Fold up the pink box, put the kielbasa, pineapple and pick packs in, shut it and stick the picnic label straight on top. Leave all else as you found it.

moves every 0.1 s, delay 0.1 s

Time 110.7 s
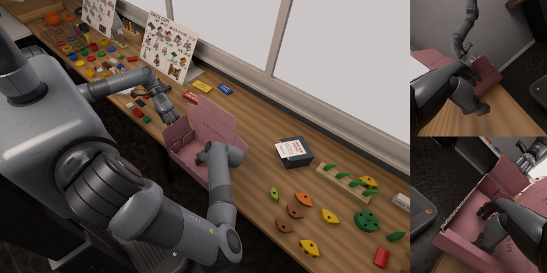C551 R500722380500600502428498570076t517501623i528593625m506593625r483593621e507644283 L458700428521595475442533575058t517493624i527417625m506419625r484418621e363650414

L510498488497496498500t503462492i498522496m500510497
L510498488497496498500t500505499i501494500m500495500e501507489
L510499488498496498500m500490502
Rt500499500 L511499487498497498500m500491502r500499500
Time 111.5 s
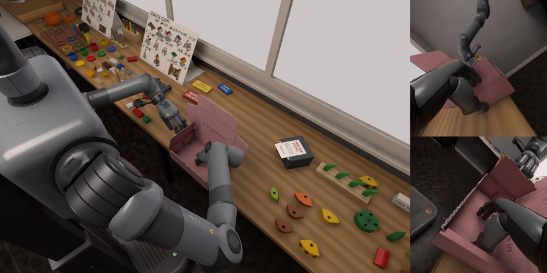C551 R501722380500600502428499570076t516500624i528593625m506593624r483593621e507644283 L467699417529591471437541566053t517488624i527419624m506419625r484418621e364655406

L513502488
L513504488500499500500
Rm500501502 L512506488i500497501m500497500
Rt501500500 L511509489
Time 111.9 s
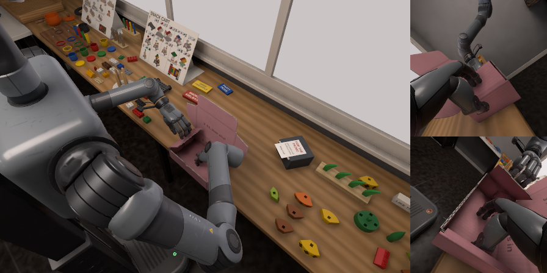C551 R501722380500600502428499570076t516500624i528593625m506593624r483593621e507644283 L472700412530590470437543564052t517488624i526421624m506419625r484418621e366656404

L510512491i500497501m500497500
L508514493501500501500i500497500m500500501
L505512496502500501500i500497500m500501500
Rm500500501 L503506498m500502500
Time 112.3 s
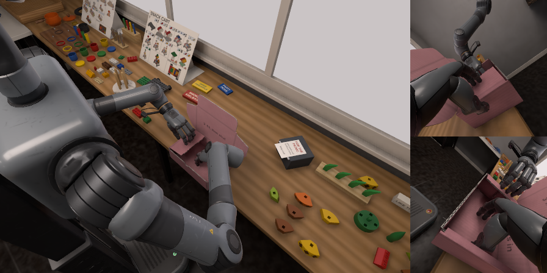C551 R501722380500600502428498569076t517501624i528593625m506593625r483593621e507644283 L475704408530591471436542565054t517488624i527418625m506417625r484418621e369658403

Li500501500
L500501500500500501500m500501500
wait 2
L503507497506501506500t500495500i500505500m500505500r500505500
L505513495511501512500
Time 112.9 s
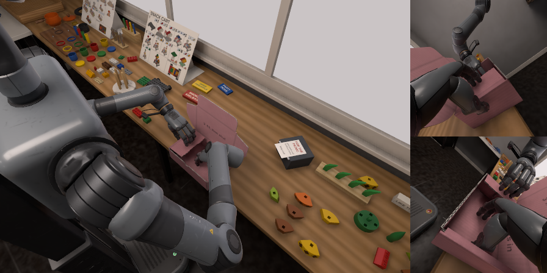C551 R501722380500600502428498569076t517501624i528593625m506593625r483593621e507644283 L476705408529591471436541565054t517488624i527418625m506418624r484418621e369658403

L505514496512500512500i500505500m500505500r500505500
Rt500499499 L503512499511500510500t500501500i499506500m500499500r500505500
L501511500509500509500i500501500m500499500r500505500
L500511501507500508500t500493499i500503499m500502500
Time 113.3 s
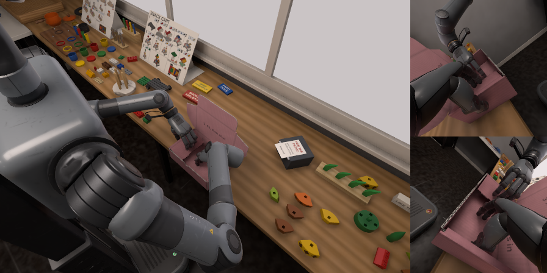C551 R501722380500600502428499569075t517501624i528593625m506593625r483593621e507644283 L477710407514598487432519570046t517485624i526424625m506422624r485424621e372657405

L499511501505500506500t501493499i500502499
L499509502504500505500i500504500m500503500r500502500
L498508502504500504500t500496500i500504500m500503500r500503500
Rt500497500 L498507502504501503500t500496500r500503500
